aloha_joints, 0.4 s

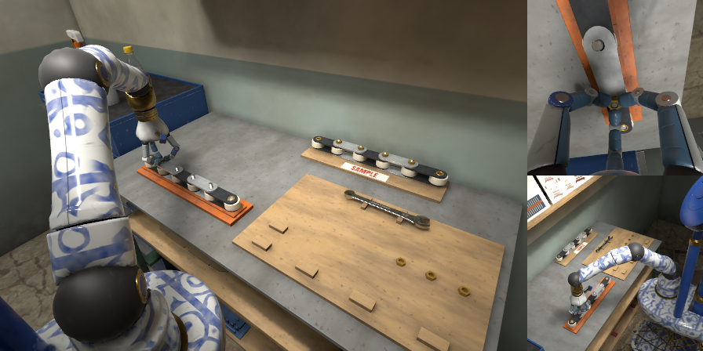R joints -55 41 -9 73 6 65 -91, 422 427 61, 0 0 -100, -73 69 0, 12, tips 0 -15 132, 12 6 132, -12 7 132. Torso joints 474. Base. Camera 29 -343 542, 61 54 -58, 63 -78 -7
[-0.961, 0.724, -0.152, 1.279, 0.107, 1.143, -1.581, 0.08, 0.000, -0.015, 0.132, 0.012, 0.006, 0.132, -0.012, 0.007, 0.132, 0.474, 0.000, 0.000, 0.000]

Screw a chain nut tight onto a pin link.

[-1.077, 0.741, -0.348, 1.280, 0.249, 1.161, -0.798, 0.00, 0.000, -0.009, 0.129, 0.005, 0.002, 0.127, -0.005, 0.002, 0.127, 0.474, 0.000, 0.000, 0.000]
